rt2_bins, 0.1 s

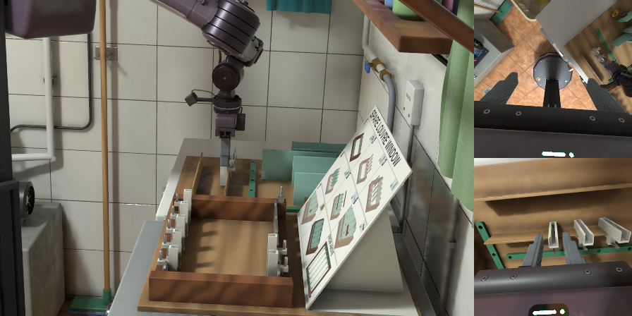R 392 -265 83, 0 0 -100, 71 71 0, 30. L 482 36 479, 0 0 -100, 0 -100 0, 110. Base. Camera -783 -1547 669, 65 69 -32, 73 -68 4

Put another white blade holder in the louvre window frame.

0 128 127 128 128 128 128 255 128 128 128 128 128 128 0 128 128 128
